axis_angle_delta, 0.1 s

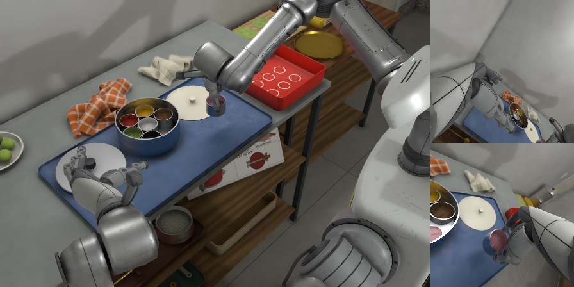R 613 -171 129, -9 -5 -99, 52 -85 0, 33, tips 13 16 134, 16 83 135, 7 47 71, -11 44 62. L 535 295 326, 39 -87 -30, -91 -41 1, 104, tips 9 10 133, 25 -112 135, 6 -113 135, -11 -113 131. Base. Camera 27 688 966, 41 -59 -70, -82 -57 1

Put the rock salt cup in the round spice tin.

right position: 3.5 3.7 0.8; rotation: -0.03 0.03 -1.00 4.4; gripper: 1.8; thumb: 0.1 1.0 -0.1; index: 0.2 -1.1 -0.1; middle: 0.0 0.0 -0.3; ring: 0.0 0.0 -0.1
left position: 0.0 0.0 -0.1; rotation: 0.55 -0.34 -0.76 0.1
base: 0.0 0.0 0.0
